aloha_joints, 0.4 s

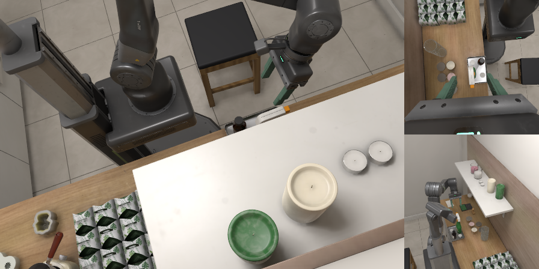R joints 24 25 84 -9 91 -23, 374 -250 365, -37 0 -93, 1 100 0, 70. Torso joints 487. Camera 186 -637 1112, -1 41 -91, 94 -31 -15
[0.427, 0.435, 1.468, -0.149, 1.585, -0.394, 0.64, 0.487]

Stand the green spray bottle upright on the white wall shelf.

[0.402, 0.639, 1.451, -0.184, 1.526, -0.330, 0.64, 0.487]
